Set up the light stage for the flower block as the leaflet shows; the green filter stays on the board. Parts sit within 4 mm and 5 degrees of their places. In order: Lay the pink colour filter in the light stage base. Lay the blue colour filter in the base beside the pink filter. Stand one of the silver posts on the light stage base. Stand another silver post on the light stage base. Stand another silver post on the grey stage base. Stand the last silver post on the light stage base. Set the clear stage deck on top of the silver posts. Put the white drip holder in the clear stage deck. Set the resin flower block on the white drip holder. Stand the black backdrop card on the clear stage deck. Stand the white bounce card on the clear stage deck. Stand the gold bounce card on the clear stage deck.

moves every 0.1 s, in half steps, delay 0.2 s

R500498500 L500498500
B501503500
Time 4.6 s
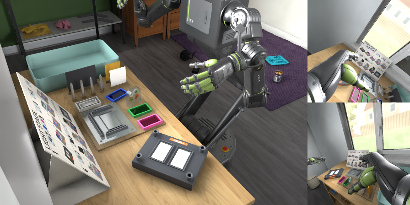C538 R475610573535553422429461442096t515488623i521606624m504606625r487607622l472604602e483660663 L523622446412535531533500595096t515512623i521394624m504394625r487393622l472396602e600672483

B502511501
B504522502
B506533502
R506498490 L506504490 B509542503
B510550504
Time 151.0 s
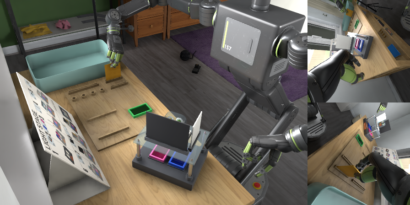C538 R447671544466591478551498414002t515536625i524553626m506553626r490540566l479539560e508610614 L565659378461586466565500424012t515473624i515434625m507457574r490460566l479461560e667608398

R502486501r500500497
R502466501i499494497m500494497r500500497l501500497
R505448487500498500500r500500497
R515440461500494500500i498494498r500500497l500500498
R526446435500492500500r500500497l500500498
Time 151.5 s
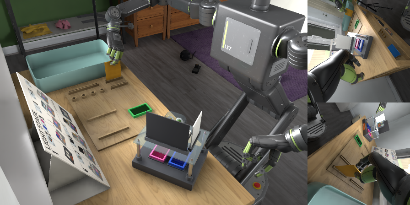C538 R448666543466591478551498414000t515539624i524552625m506552625r490540562l480539556e509610615 L565659378461586466565500424012t515473624i515434625m507457574r490460566l479461560e667608398

R535458417498490499500
R539468408499488497500r500501498l500501498
R539472408499486497500
R539472408498486499500e460494460 Le500502500
R539472406498486499500r499501499l500501499e459490456
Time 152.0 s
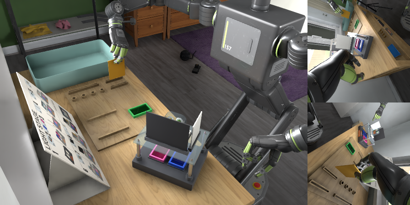C538 R456654524469591474559497419000t515539624i523553625m507552625r491540558l479539553e504610610 L565659378461586466565500424012t515473624i515434625m507457574r490460566l479461560e667608398

R539470406498486499500e458490449
R539474408498486499500e457492444
R538474410498488499500r500501499l500501499e460488439
R541472407498486499500e463490431 Le499498502
R541472408498486499500e461492429
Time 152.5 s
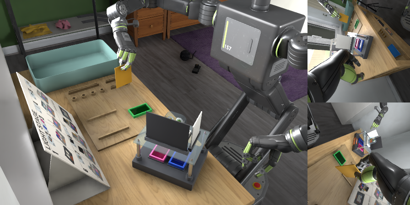C538 R467647498473591470569496428000t515539624i523553625m507552625r490541557l479541551e492608597 L565659378461586466565500424012t515473624i515434625m507457574r490460566l479461560e667608398

R539470408498488499500r500502499e464488421
R539472408498488499500e469484417
R541472408498486499500e474486419
R540470410496486499500e479482412
R540472410496488499500
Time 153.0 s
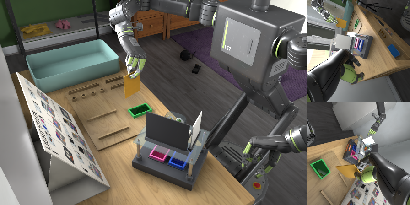C538 R477640473478592466577495437000t515539624i523553625m507552625r490543556l478542551e482605577 L565659378462586466565500424012t515473624i515434625m507457574r490460566l479461560e667608398

R540472410498488499500
R540472410498486499500
R540472410498486499500e502484402
R540472410498488499500e510484405
R538476416497488501500e515488407
